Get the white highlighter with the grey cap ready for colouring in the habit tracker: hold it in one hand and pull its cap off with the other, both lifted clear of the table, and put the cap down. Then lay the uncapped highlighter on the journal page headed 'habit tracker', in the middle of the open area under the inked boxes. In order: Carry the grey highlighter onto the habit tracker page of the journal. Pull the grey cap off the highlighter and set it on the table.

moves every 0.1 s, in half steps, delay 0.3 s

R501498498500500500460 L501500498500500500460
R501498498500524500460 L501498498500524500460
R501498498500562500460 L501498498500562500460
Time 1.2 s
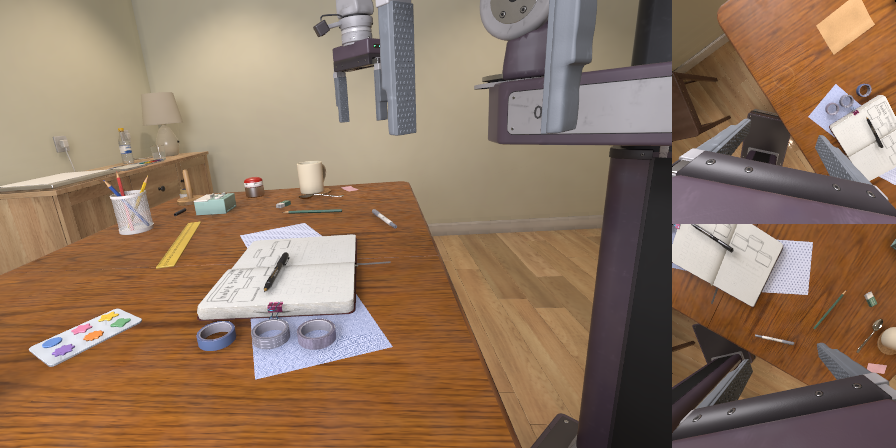C517 R512509462500600500437500577110e548408420 L522509318500600500437500577110e582417320

R501498498500592500460 L501498498500592500463
R501498498500606500475 L503500500500604500500
R501498498500608500500 L503500500500610500500
R501500498500606500500 L501500498500612500500
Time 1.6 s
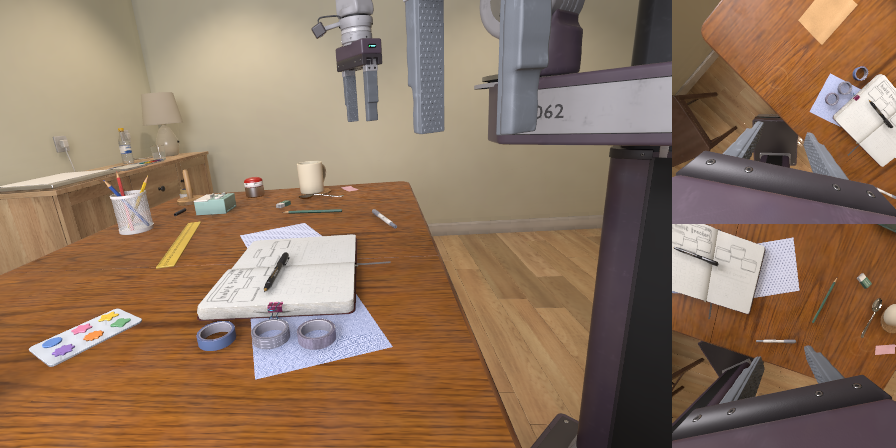C517 R512509462500600500462500592057e548408420 L522509318500600500462500592056e582418320

R505510496500590500500 L496504505500594500500
R509526492500564500500 L489510514500566500500
R512546487500546500500 L480520527500546500500
R514562481500538500500 L474528538500540500500
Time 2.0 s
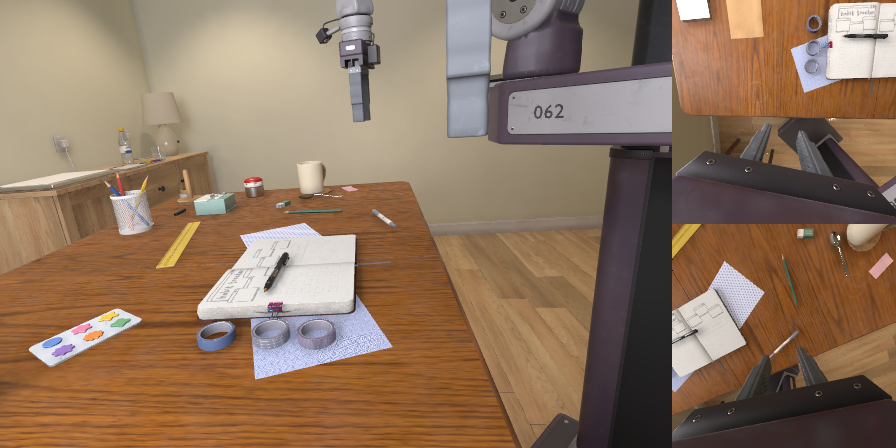C517 R512509462500600500537500593044e548408420 L522509318500600500539500592044e582418320

R517574477502538501500 L467534545502540501500
R518578476502538501500 L464536548502540501500
R521580475500538500500 L464536548502538501500
R521580475500538500500 L464536548500538503500
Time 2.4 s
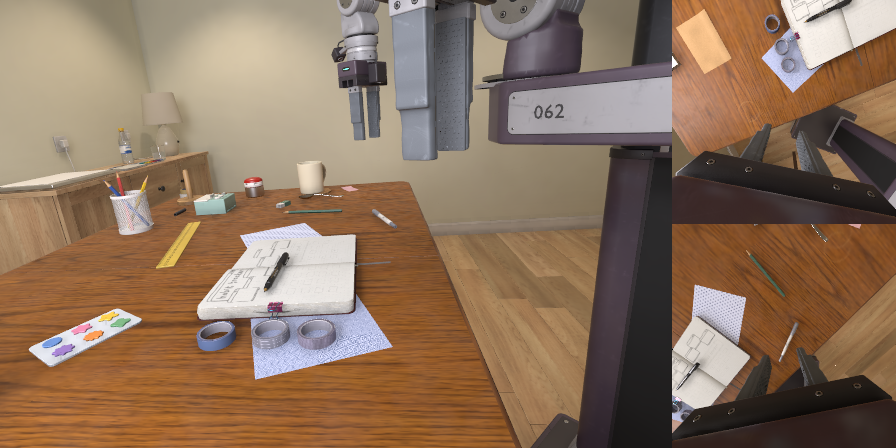C517 R515521459500600500567500574044e546410422 L518513324500600500569500572044e578422323

R521578475502540501500 L464536548500540503500
R519574477502540501500 L467534548502540501500
R517564480500538500500 L470528540502540501500
R513550482500538500500 L477522531502540501500
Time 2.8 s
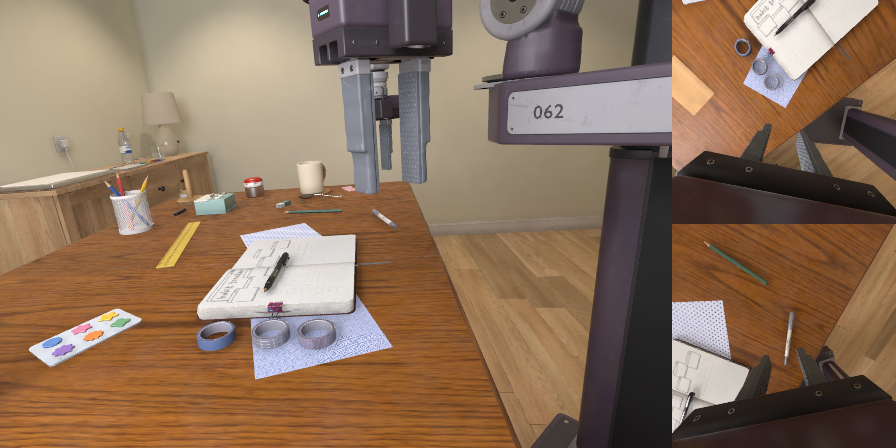C517 R519540453500600500587500549044e539417429 L509522336500600500589500546044e568434329

R508530489502528501500 L487514518500528503500
R506512495 L495504506500512503500
R504500498 L500500500
R501498498499500502500 L501498498500500500500
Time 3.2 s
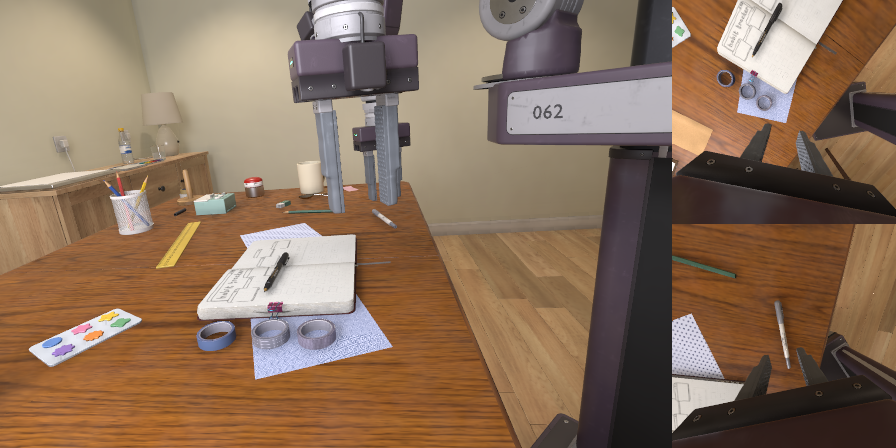C517 R522552450500600500597499525044e535423434 L503528343500600500598500521044e564442333

hold
R500498500500500500500
hold
hold
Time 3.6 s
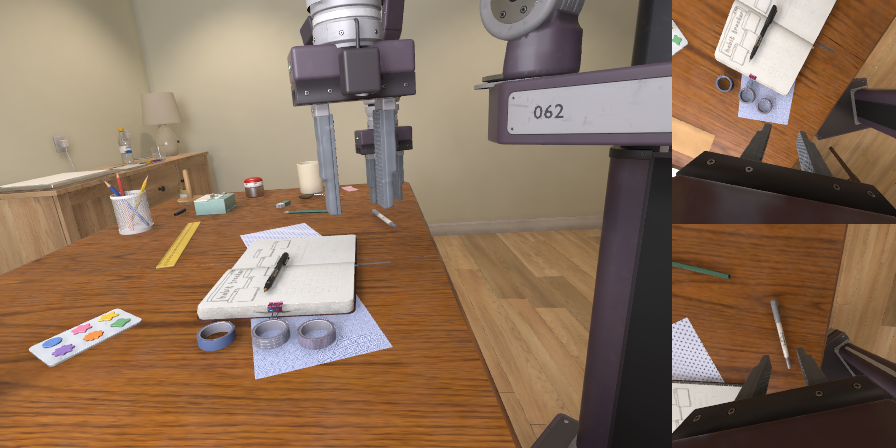C517 R522552450500600500597500524044e535423435 L503528343500600500598500520044e564443333

hold
hold
R503498500 L504498498
R504498498
hold
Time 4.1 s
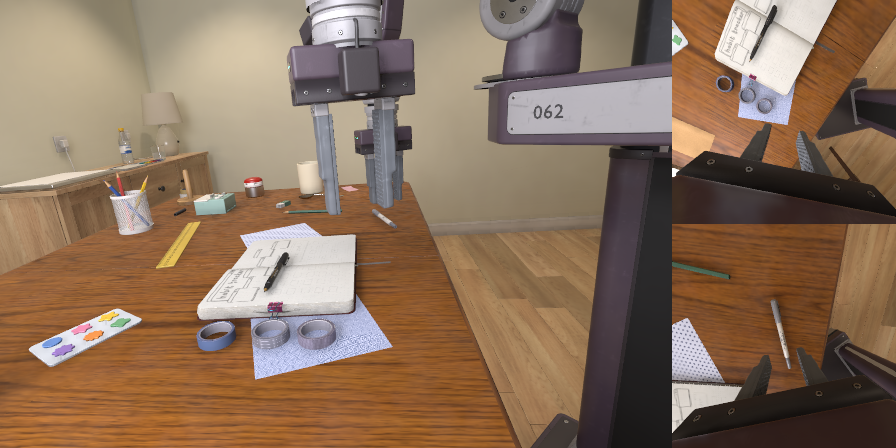C517 R522552450500600500597500524044e535423435 L503528343500600500598500520044e564443333

R501498498
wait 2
R501516498
R504536498
R503548500
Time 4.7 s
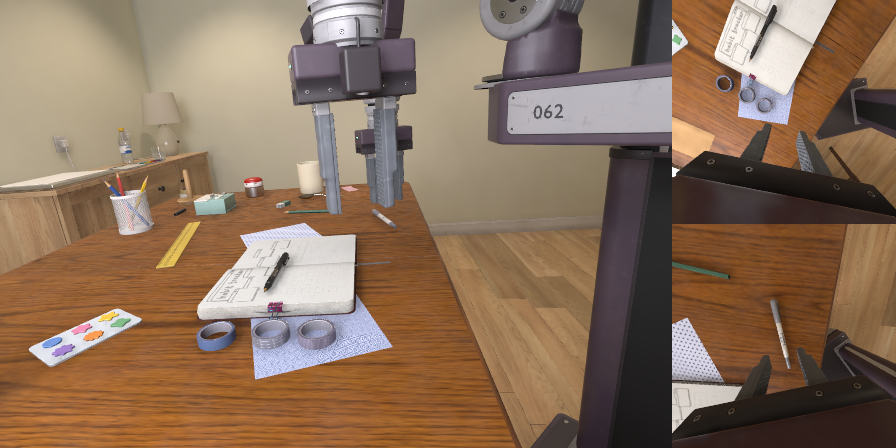C517 R522552450500600500597500524044e535423435 L503528343500600500598500520044e564443333

R503550500
R501538498
R501524498
R501510498
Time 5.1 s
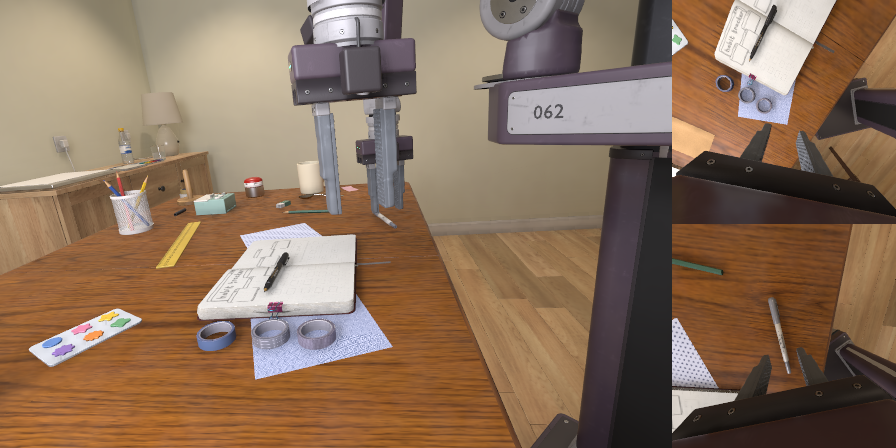C517 R522559450500600500597500524044e532428438 L503528343500600500598500520044e564443333

hold
hold
R501498498500500500460
R501498498500500500460
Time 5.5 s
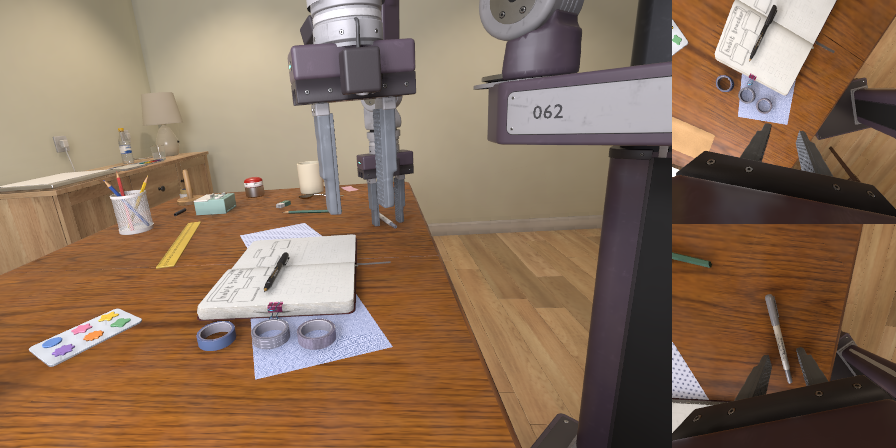C517 R522565450500600500597500524044e530434441 L503528343500600500598500520044e564442333

R501498498500500500460
R503498500500500500488
R503494500
R501472498
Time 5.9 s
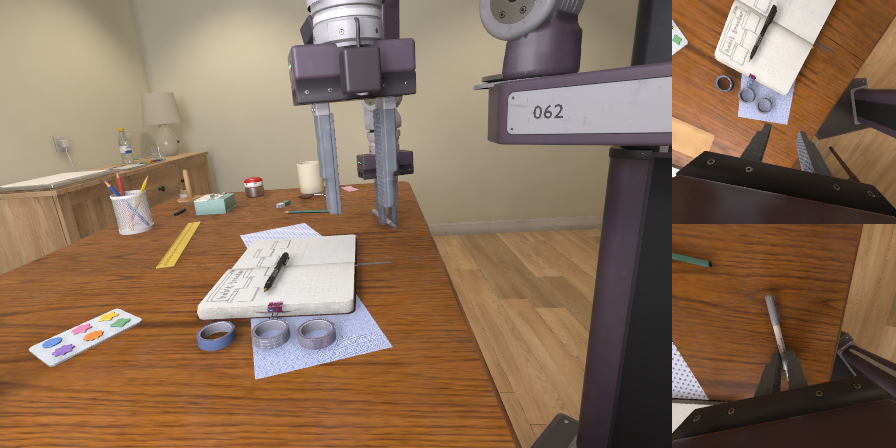C517 R522565450500600500597500524009e530434441 L503528343500600500598500520044e564442333

R499446494500498500500
R493422480500484500500
R485414457500470500500
R475430429498462499500
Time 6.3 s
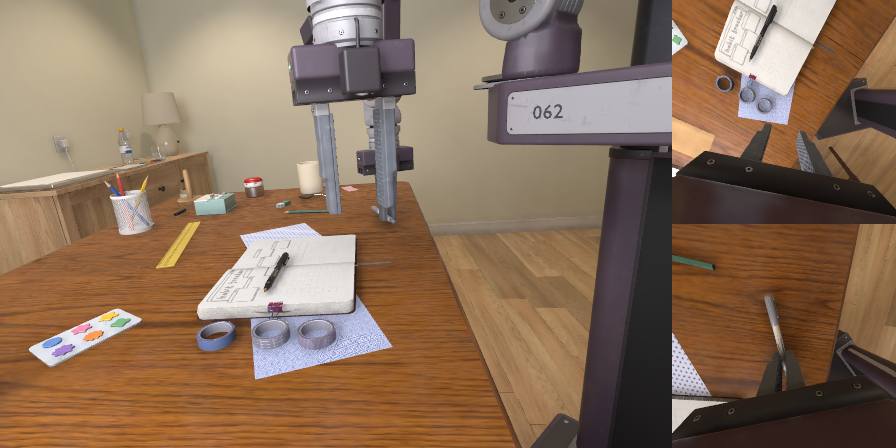C517 R522559450500600500597500524009e532429438 L503528343500600500598500520044e564443333

R466454408498460499500
R463474396497458500500
R463484391497458500500
R467490389497460500500
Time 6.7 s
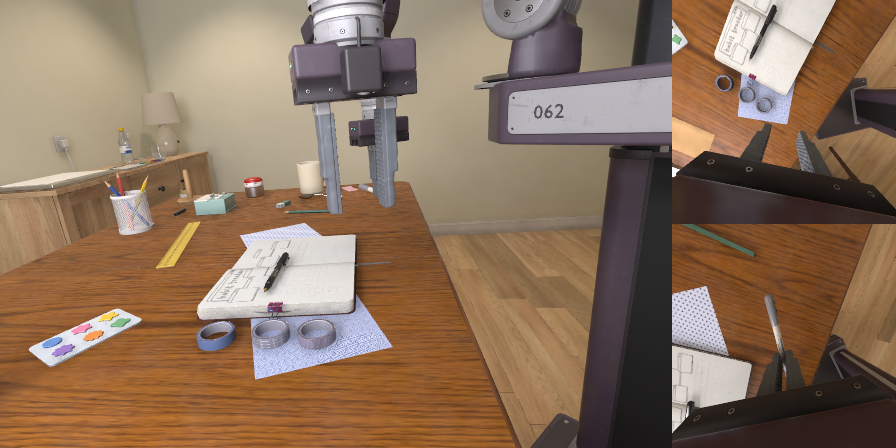C517 R517545436500600501588499547009e533417423 L504527343500600500598500520044e564443333

R471492387497460500500
R475494385497458500500
R478496385497458500500
R481498384496460499500
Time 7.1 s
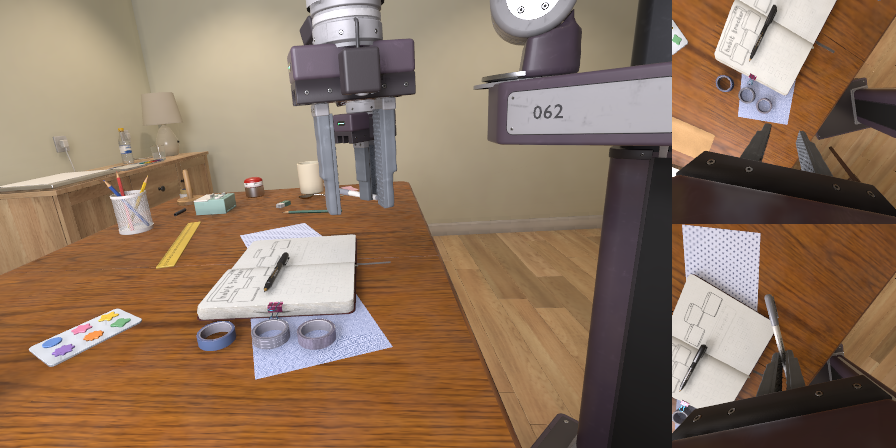C517 R510543417500600501573499568009e530414411 L503528343500600500598500520044e564443333

R486500388496460499500
R489500407497460500500
R493498432497456500500
R497498463496438499500
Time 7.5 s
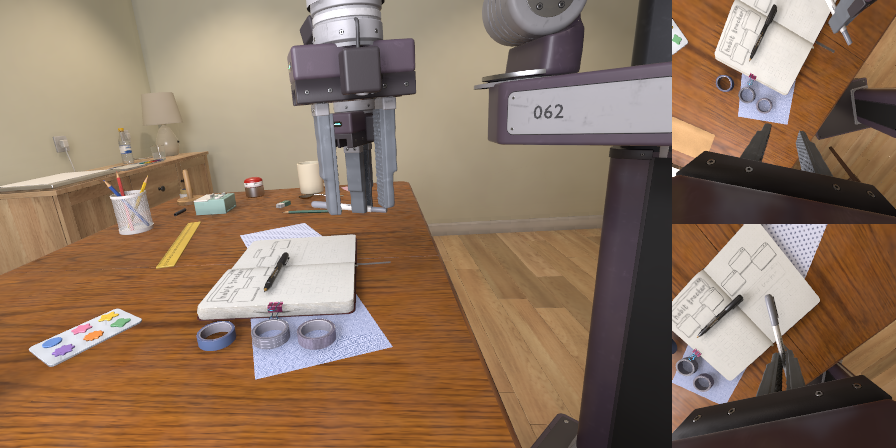C517 R505542390501600501546498589009e527414391 L503528343500600500598500520044e564443333

R499498487497416500500 L503498502502502501500
R501500498497400500500 L502502511504506501500
R503498500500392500500 L502506521510508500500
R503498500500390500500 L503510530514512501500
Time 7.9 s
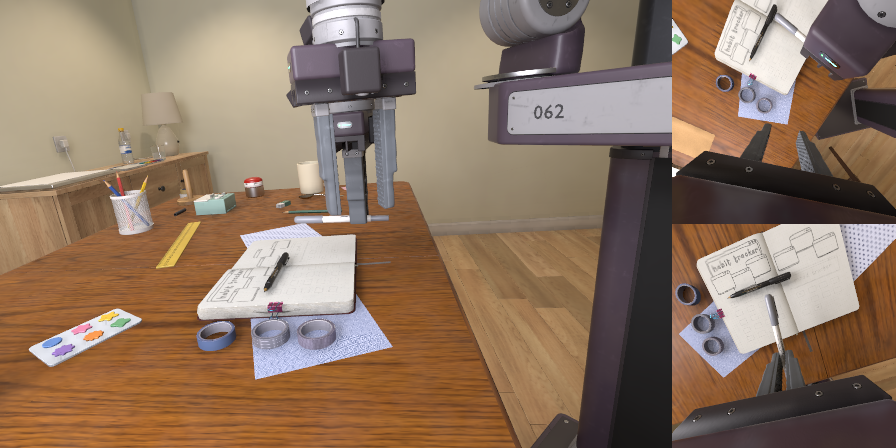C517 R504542381500600500512500599009e527415386 L503528343500600500598500520044e564443333

R503498500500388500500 L503510532516514502500
R503498500500388500500 L502512534516516502500
R503498500500392500500 L501512536516516502500
R500498500499408502500 L501512536518516503500
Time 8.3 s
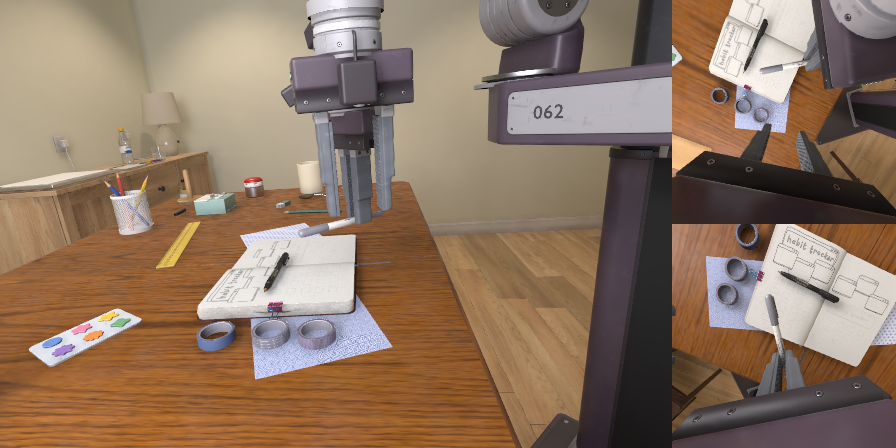C517 R504542381500600500438500579009e527415386 L503529348500600508599499513044e564443333

R502498501499428502500 L502510534519514501500
R503498500502458501500 L503508530514512501500
R503498500502484501500 L503506522512510501500
L503504512
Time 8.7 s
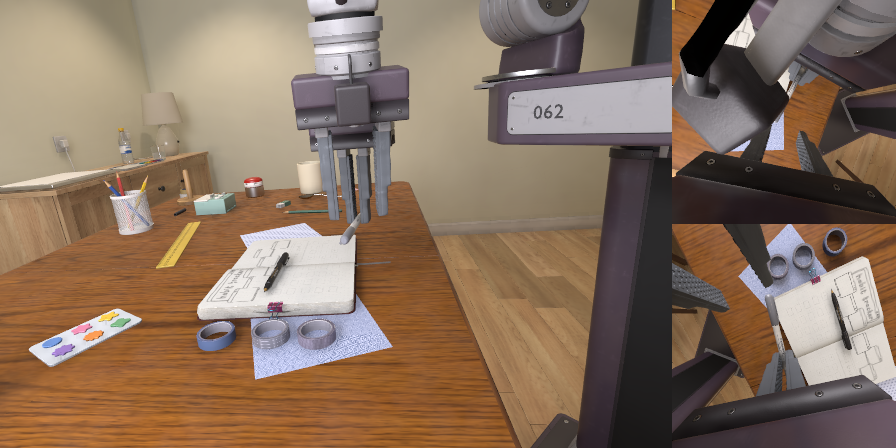C517 R504542381500600499401500512009e527415386 L503533356501598521600499500044e563446333

L502500504
hold
hold
hold
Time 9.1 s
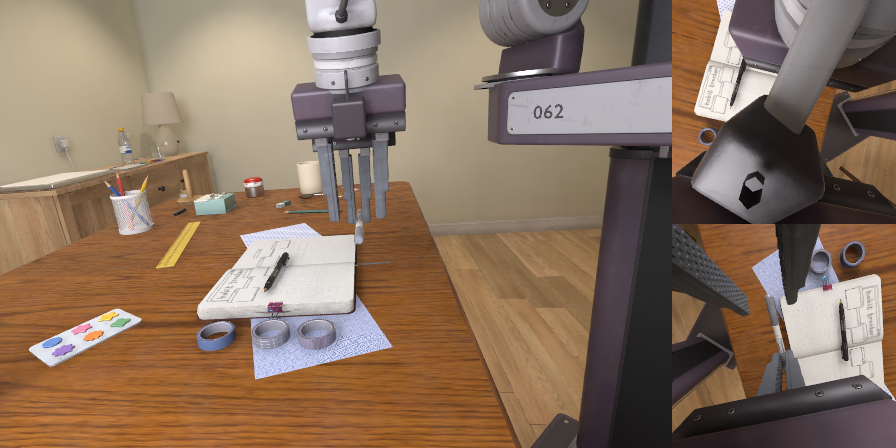C517 R504542381500600500400500505009e527415386 L503534359501597526600500495044e562447333

L504518505
L504534508
L503538510
L501530508
L504518505
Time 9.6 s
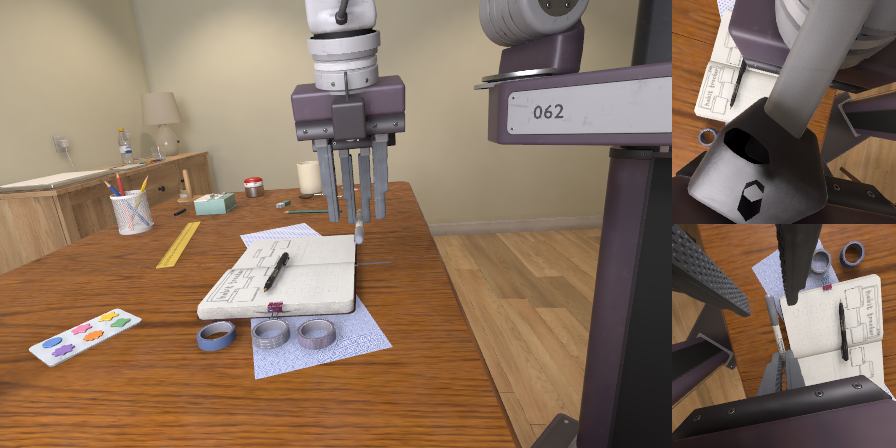C517 R504542381500600500400500505009e527415386 L503536360501597526600500495044e561450333

hold
hold
hold
L501498498502502501460
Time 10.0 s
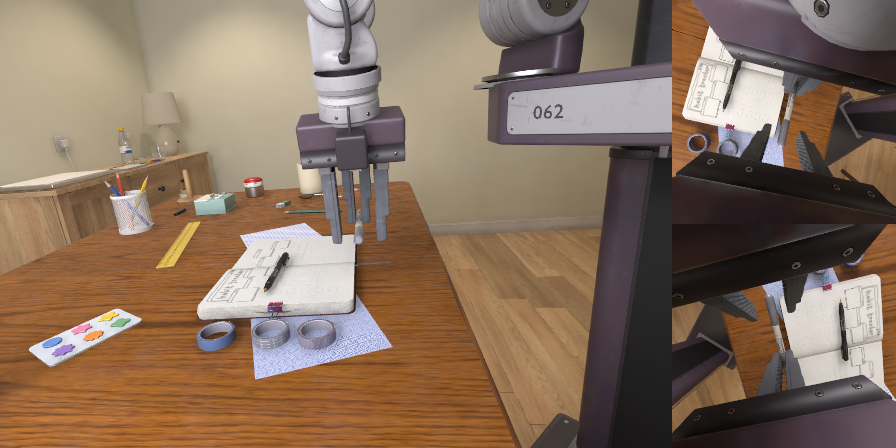C517 R504542382500600500400500505009e527415386 L503542362501597526600500495044e561452334

L501498498500502500460
L503498500500500500460
L503498500500500500460
hold
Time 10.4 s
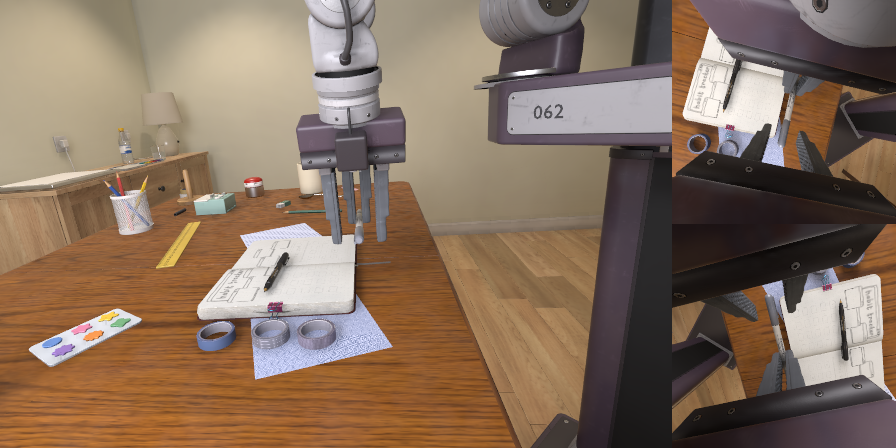C517 R504542381500600500400500505009e527415386 L503542362501597526600500494040e561452334

hold
L504498495
L502498484
L501498468
L500496456
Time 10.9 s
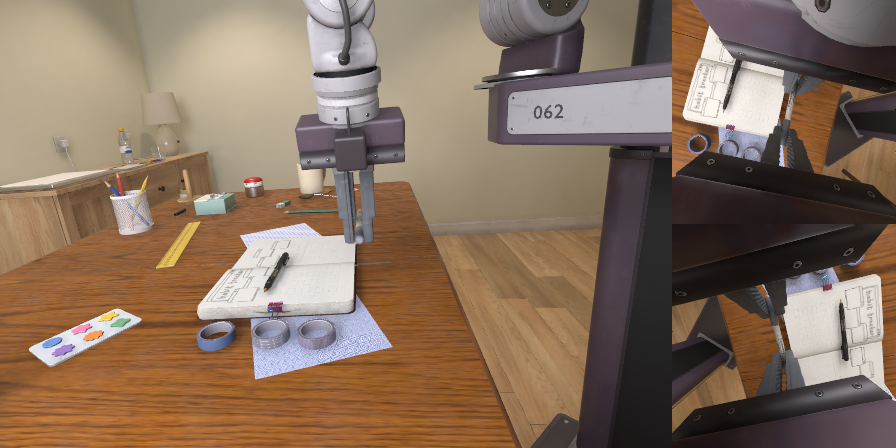C517 R504542381500600500400500505009e527415386 L503542362501597526600500494012e561453334

L501498451
L500498453
L499498464
L502498484
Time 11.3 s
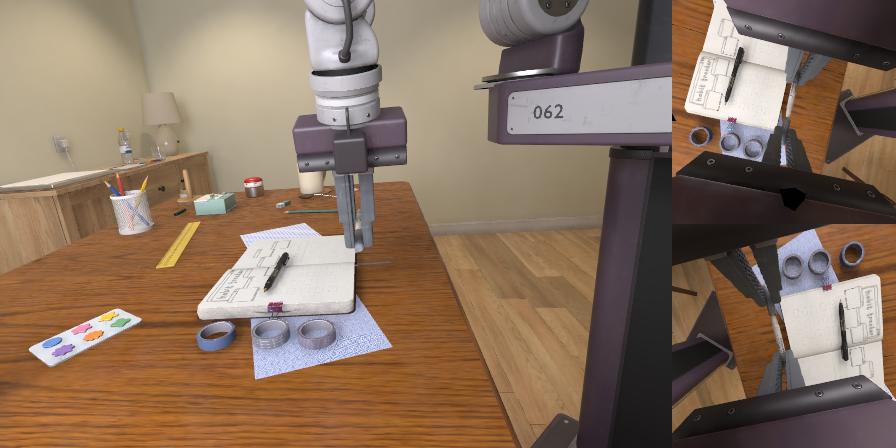C517 R504542381500600500400500505009e527415386 L503542355502597526600500494010e560451329

L504498495
hold
hold
R485502497 L507508478
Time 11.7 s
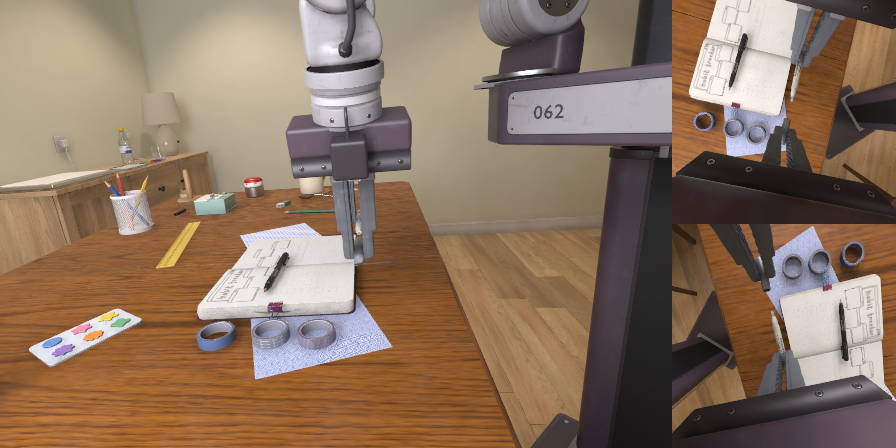C517 R504542381500600500400500505009e527415386 L502542349502597526600500494010e560451327

R463506493 L508518452
R444512489 L513530425500498500500
R428518487 L516538410
R428530487 L517548406
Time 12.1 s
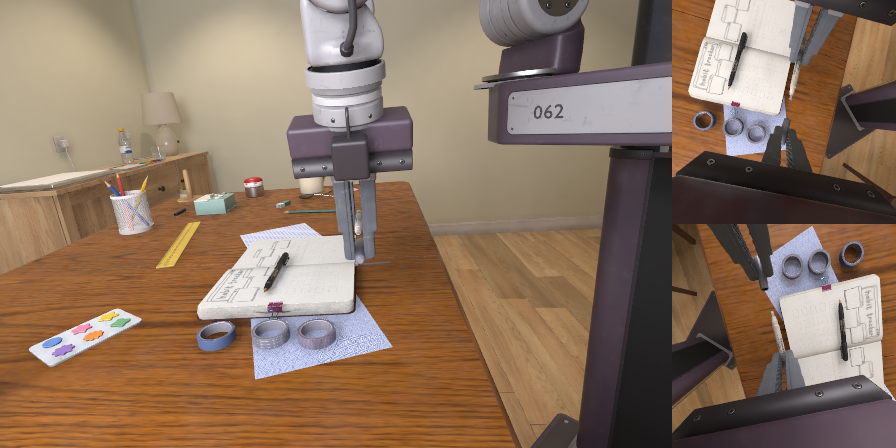C517 R503542381500600500400500505009e526415386 L503542347502597526600500494010e560451326

R437540488499498502500 L516556415
R459540492 L511560441
R480532497 L506560468
R493518500 L505546486
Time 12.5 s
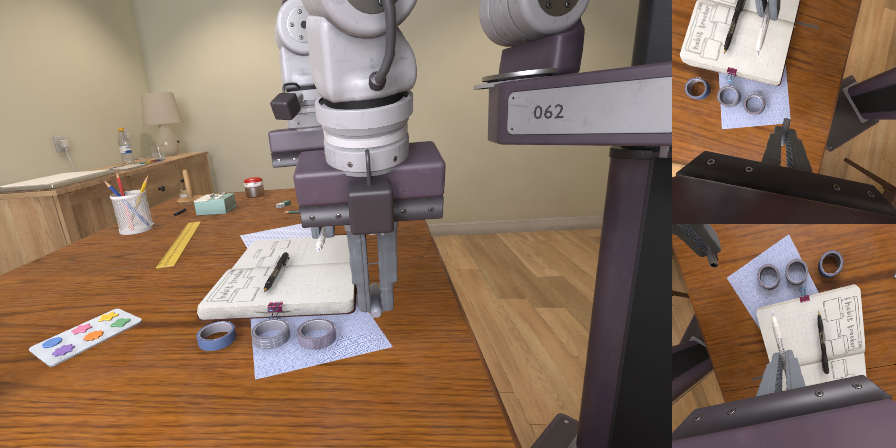C517 R487548378501600500400501505009e516425384 L506552327502596526600500495010e560455314

L504528495
L503512500
hold
hold
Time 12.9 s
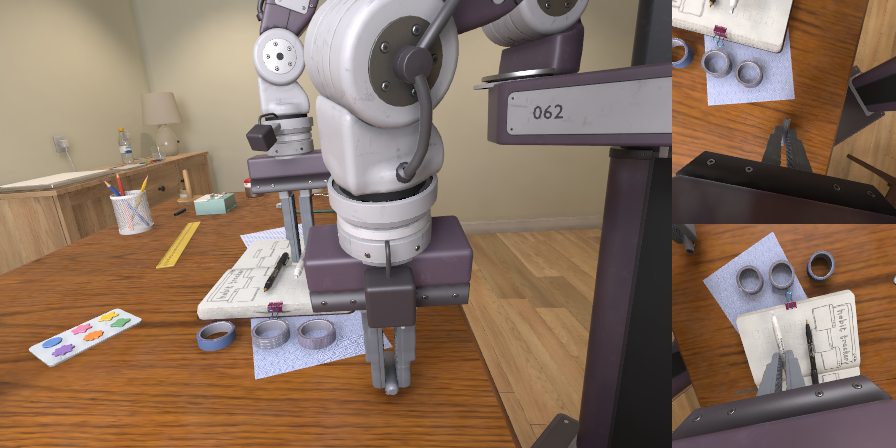C517 R482554378500600500400500504009e512430384 L507563321502597526600499495010e559462311

hold
hold
L503508500500500500524
hold
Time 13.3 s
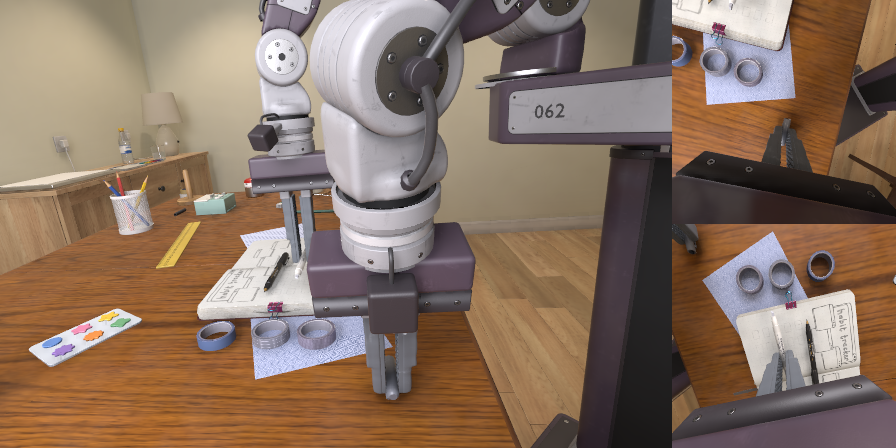C517 R483554378500600500400500504009e512430383 L507563321501597526600500495010e558462311

hold
L502502501
R504504501 L503488500
R503516502500502500500 L502468497
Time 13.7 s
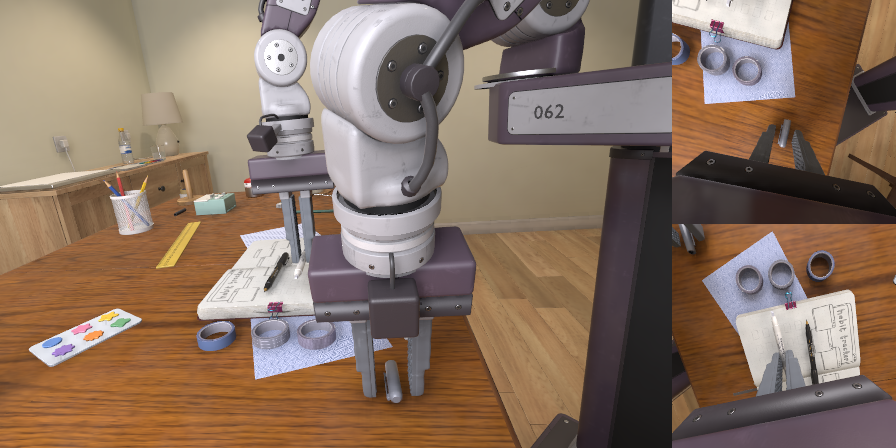C517 R482554378500600500400500504009e512430383 L507564321501597526600500495034e558463311

R502524501 L500442493
R500522500 L501420488
R503518500502500501500 L502406487
R503512500 L503402485
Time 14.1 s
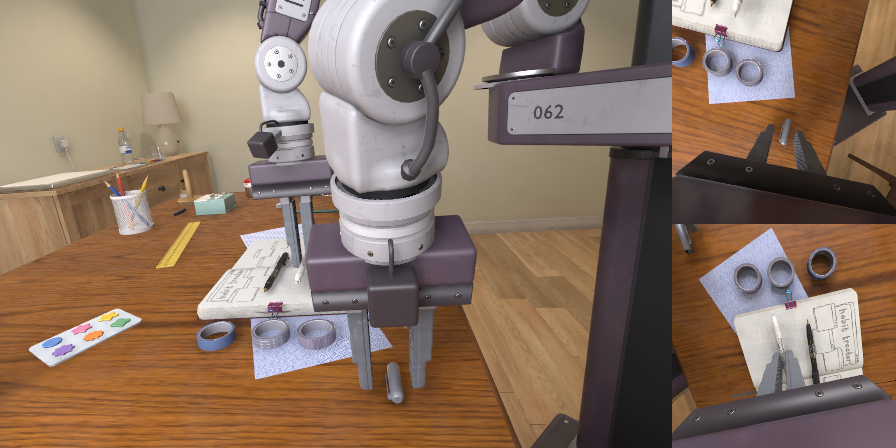C517 R482558378501600500400501505009e511432383 L507558320501597526600500495034e559458311

R503508500 L504416488
L504436491
L502460494
L502482497
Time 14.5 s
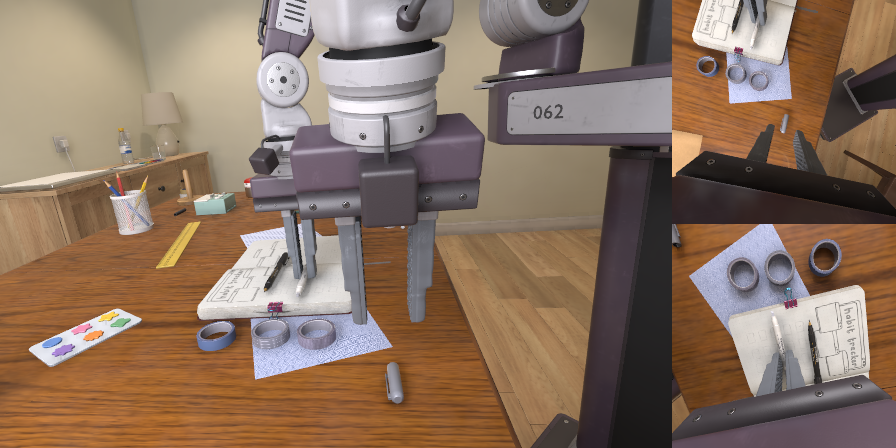C517 R483561378500600500400500505009e509435383 L507540317501597526600501495034e563446310

hold
hold
hold
hold
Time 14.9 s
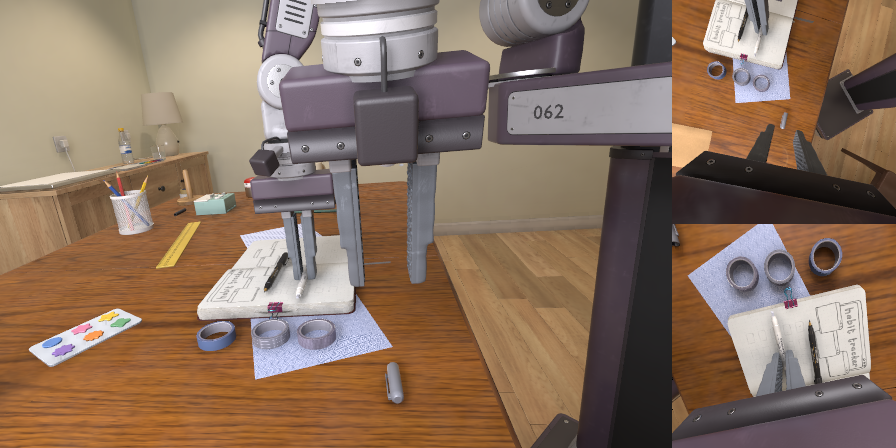C517 R482561378500600500400500505009e509435383 L507535316501597526600500495034e564444310

hold
L503498502
hold
hold
hold
R503498500500500500521
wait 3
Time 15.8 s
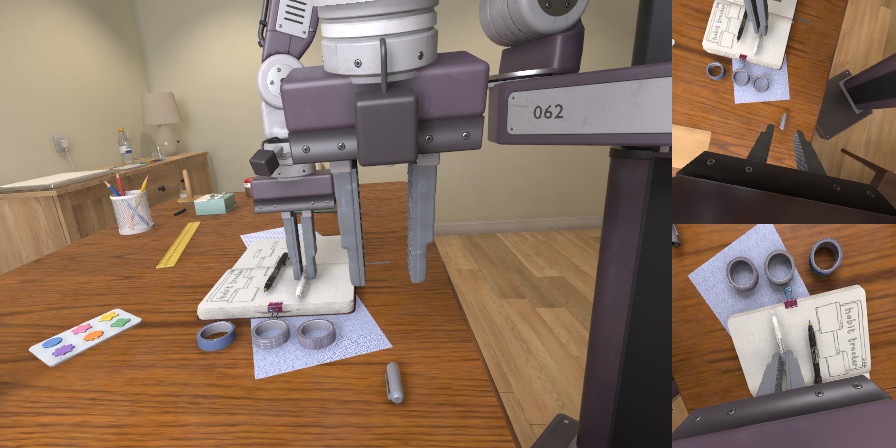C517 R482561378500600500400500505009e509435383 L507535317501597526600500495034e564444310

hold
hold
R502488501
R502468501
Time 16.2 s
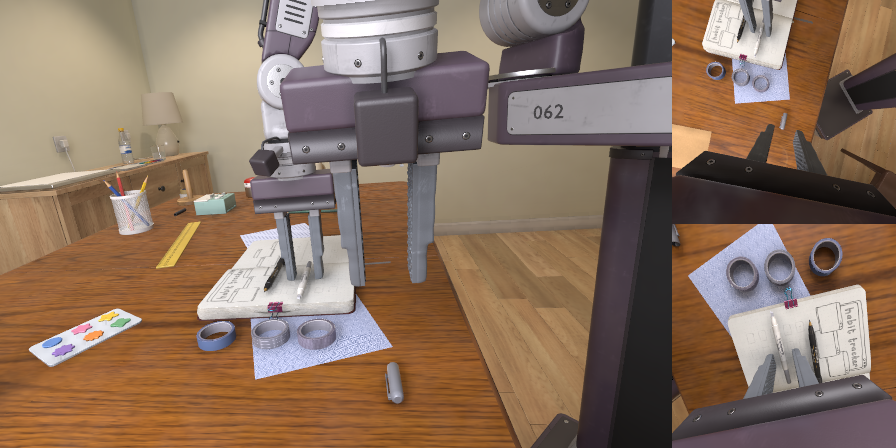C517 R483561378500600500400500505030e509435383 L507535317501597526600500495034e564444310

R503442500
R501418498
R503406500
R503404500
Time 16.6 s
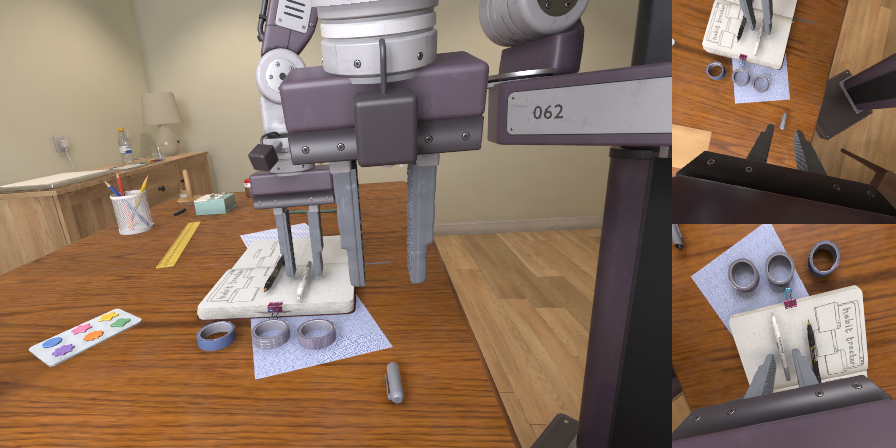C517 R482557378500600500400500505030e512430383 L507535317501597526600500495034e564444310

R503418500
R501438498
R501460498
hold
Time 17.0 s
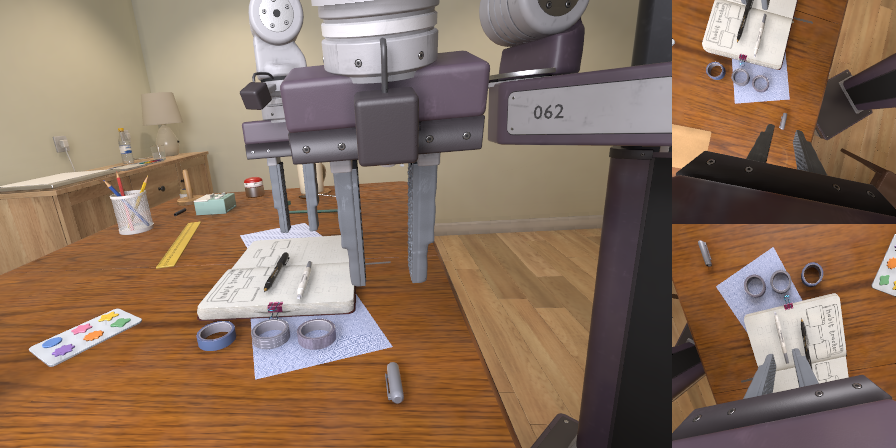C517 R482540378500600500400500505030e520421385 L507535317501597526600500495034e564444310

hold
hold
hold
hold
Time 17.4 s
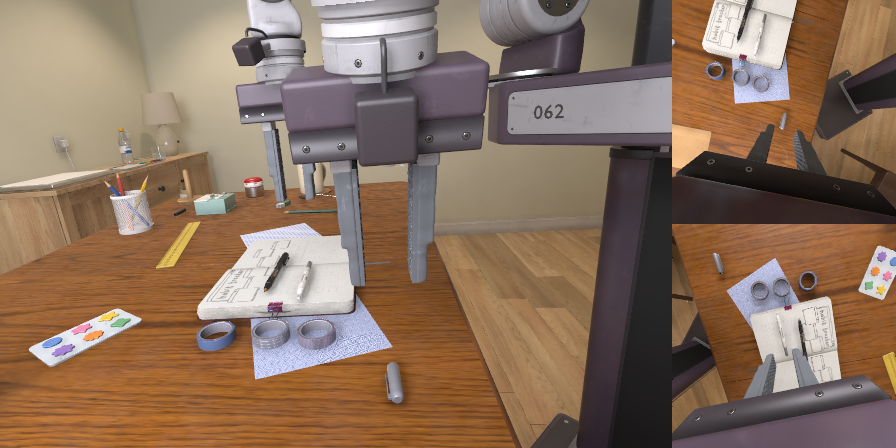C517 R482531378500600500400500505030e525416386 L507535317501597526600500495034e564444310

hold
hold
hold
hold
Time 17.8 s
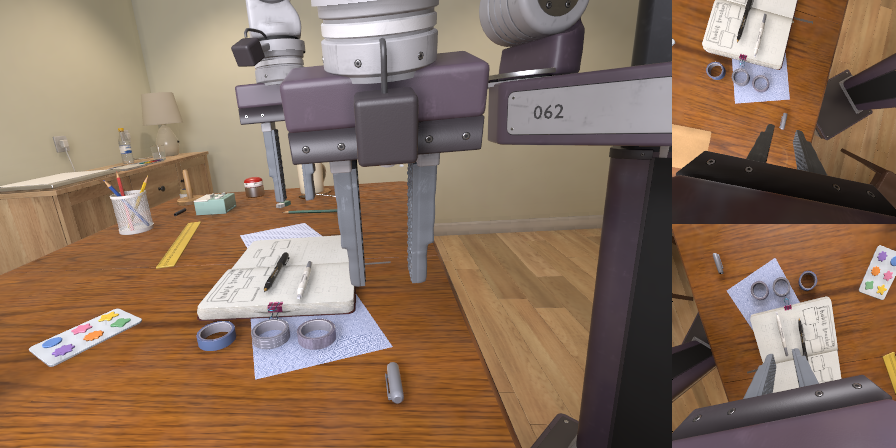C517 R482531378500600500400500505030e525416386 L507535317501597526600500495034e564444310

hold
hold
hold
hold
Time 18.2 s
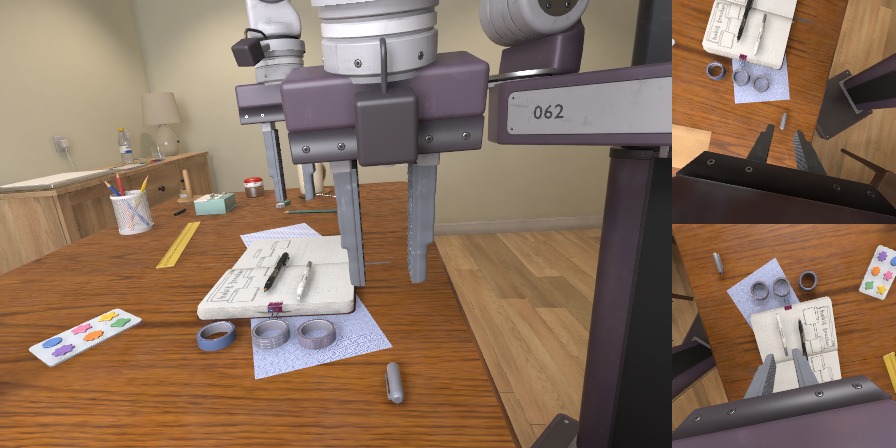C517 R482531378500600500400500505030e525416386 L507535317501597526600500495034e564444310

done
